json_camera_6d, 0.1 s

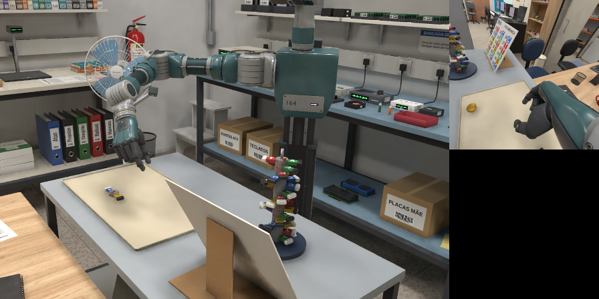R -227 38 1276, 40 88 25, -12 32 -94, 23, tips 15 20 124, 15 74 125, 6 43 74, -10 40 66, -22 39 59. Base. Camera 1457, 2 -94 -33
{"arm": {"position": [-0.227, 0.038, 1.276], "rotation": [0.909, -0.342, -0.236, -0.125, 0.317, -0.940], "gripper": 0.023, "thumb": [0.015, 0.020, 0.124], "index": [0.015, 0.074, 0.125], "middle": [0.006, 0.043, 0.074], "ring": [-0.010, 0.040, 0.066], "little": [-0.022, 0.039, 0.059]}, "base": [0.000, 0.000, 0.000]}

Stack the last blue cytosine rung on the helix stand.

{"arm": {"position": [-0.283, 0.048, 1.320], "rotation": [0.894, -0.315, -0.318, -0.219, 0.310, -0.925], "gripper": 0.024, "thumb": [0.015, 0.020, 0.124], "index": [0.015, 0.073, 0.125], "middle": [0.006, 0.043, 0.074], "ring": [-0.010, 0.040, 0.066], "little": [-0.021, 0.039, 0.059]}, "base": [0.000, 0.000, 0.000]}
